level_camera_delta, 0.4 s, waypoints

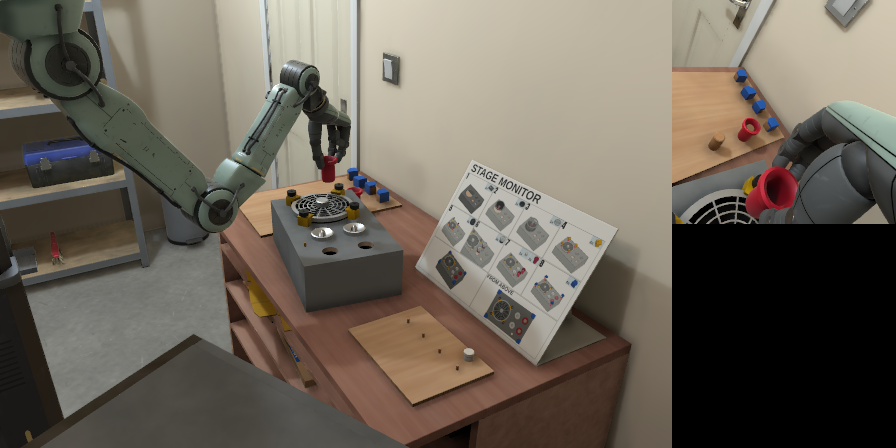R -29 500 1385, 1 100 1, 56 -1 83, 41, tips 20 26 149, 31 86 150, 8 85 150, -14 51 68. Base. Camera 747, -1 45 90, 100 2 0

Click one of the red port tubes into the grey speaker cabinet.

R504501355499510501485t502520496i499490498m500491497r500500500 B500500500
